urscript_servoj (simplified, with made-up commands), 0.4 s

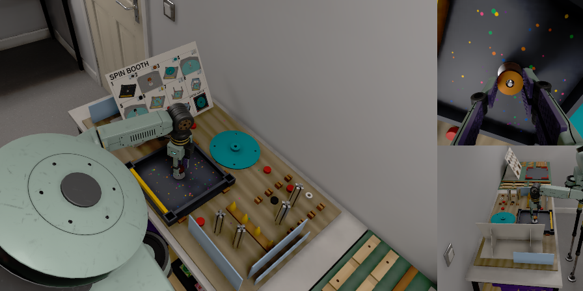R joints -103 110 79 113 68 91 -129, 542 290 74, 0 0 -100, 90 44 0, 35. Torso joints 610. Base. Camera 108 -318 1023, 48 47 -74, 77 -63 9
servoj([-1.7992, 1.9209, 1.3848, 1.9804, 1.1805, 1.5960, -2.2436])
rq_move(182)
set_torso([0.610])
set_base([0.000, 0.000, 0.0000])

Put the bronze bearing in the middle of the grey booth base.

servoj([-1.7982, 1.8928, 1.4347, 2.0106, 1.2264, 1.5547, -2.2562])
rq_move(200)
